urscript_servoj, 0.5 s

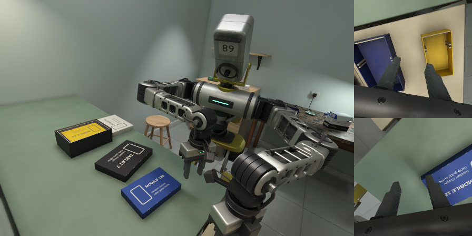R joints 96 7 -91 85 96 -90 22, 425 39 115, 0 0 -100, 83 -56 0, 44. L joints 90 26 -83 57 86 -96 -93, 583 203 115, 0 0 -100, -83 56 0, 44. Torso joints 336. Base. Camera 871 186 526, -80 -43 -41, -51 85 11
servoj([1.6775, 0.1181, -1.5901, 1.4815, 1.6780, -1.5780, 0.3894]) # right
rq_move(153) # right
servoj([1.5791, 0.4514, -1.4494, 0.9996, 1.5057, -1.6780, -1.6198]) # left
rq_move(154) # left
set_torso([0.336])
set_base([0.000, 0.000, 0.0000])

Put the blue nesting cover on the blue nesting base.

servoj([1.6781, 0.1167, -1.5906, 1.4807, 1.6779, -1.5790, 0.3899]) # right
servoj([1.5784, 0.4570, -1.4485, 1.0073, 1.5056, -1.6766, -1.6176]) # left
set_base([0.000, 0.000, -0.2271])
